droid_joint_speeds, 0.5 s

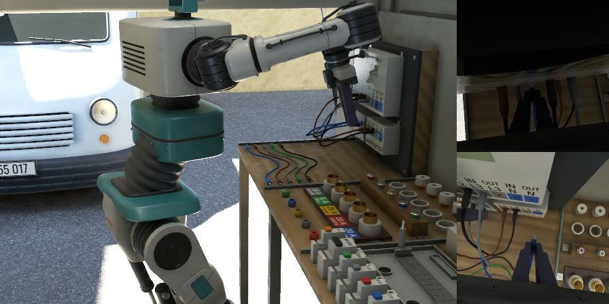R joints 109 33 -106 103 -92 79 -91, 515 -139 162, 28 -5 -96, -33 -94 -5, 10. L joints 82 5 -73 53 75 -80 28, 627 -17 114, 19 -24 -95, -33 -93 17, 10. Torso joints 337. Base. Camera -511 -1348 540, 44 85 -29, 88 -47 -1

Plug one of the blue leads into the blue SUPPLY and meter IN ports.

[-0.01, 0.00, 0.00, -0.02, 0.00, 0.00, -0.01, 1.00, 0.05, -0.19, 0.03, -0.40, 0.02, 0.04, -0.21, 1.00, 0.000, -0.001, 0.000, 0.001]
